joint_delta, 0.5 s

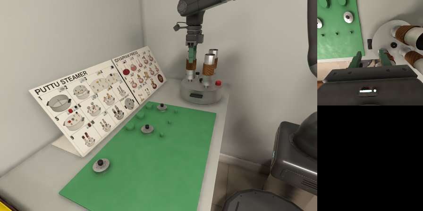R joints 7 37 67 0 77 -20, 601 -138 265, -1 -1 -100, 23 -97 0, 52. Torso joints 457. Base. Camera 254 604 468, 53 -68 -50, -80 -59 -4

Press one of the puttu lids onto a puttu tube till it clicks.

R429588496501412571491 B500500500
